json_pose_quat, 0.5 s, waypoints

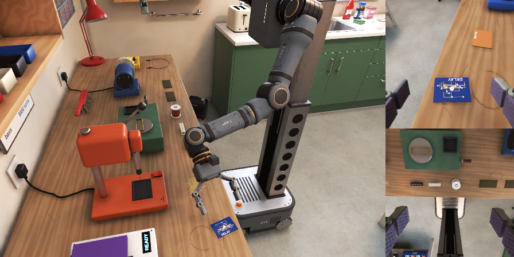R 607 21 507, 0 0 -100, 0 -100 0, 106. L 453 614 69, -21 81 -54, 97 25 0, 106. Camera 642 1083 719, -17 -79 -59, -98 20 0
{"right": {"position": [0.607, 0.021, 0.507], "rotation": [0.001, 1.000, 0.000, -0.001], "gripper": 0.106}, "left": {"position": [0.453, 0.614, 0.069], "rotation": [0.380, -0.537, -0.694, -0.293], "gripper": 0.106}}

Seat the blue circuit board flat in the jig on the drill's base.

{"left": {"position": [0.453, 0.634, 0.015], "gripper": 0.082}}
